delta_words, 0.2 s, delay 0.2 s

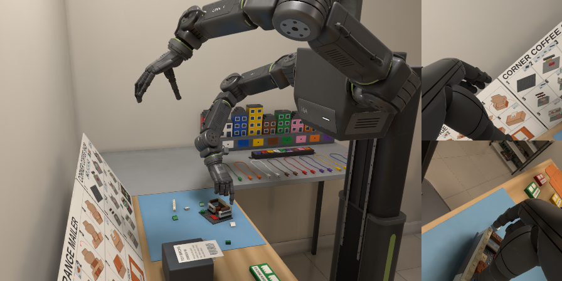R 54 549 1156, 0 100 1, 53 1 -85, 57, tips 12 -9 104, 13 85 105, 6 36 62, -8 34 56, -18 33 50. L -129 163 920, 0 100 0, 96 0 27, 81, tips 13 10 103, 18 -89 104, 3 -90 105, -11 -90 102, -24 -88 86. Base. Camera 1412, 0 29 96, 100 -1 0

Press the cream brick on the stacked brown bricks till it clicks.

R left 11 up 2 away 15 tipaway 5 tipright 1 close 17t500513501i500490501m500500500r500500500l500500500 L right 0 B500500500
